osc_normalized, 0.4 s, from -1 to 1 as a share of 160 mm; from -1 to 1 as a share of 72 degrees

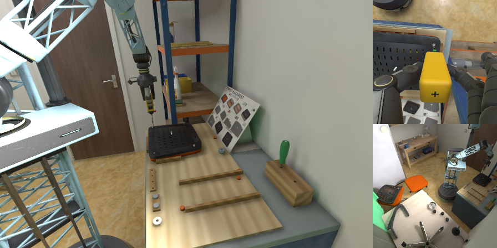R -103 682 231, 0 3 -100, -79 61 2, 35, tips 0 -31 175, 30 96 176, 0 27 177, -30 95 176. Base. Camera 798 -8 588, -60 68 -43, 77 64 -5

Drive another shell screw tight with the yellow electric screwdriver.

[-0.007, -0.016, 0.011, -0.004, 0.014, 0.007, 0.74, 0.000, 0.000, 0.000, 0.000, 0.000, 0.000, 0.000, 0.000, 0.000, 0.000, 0.000, 0.000, 0.000, 0.000, 0.000]
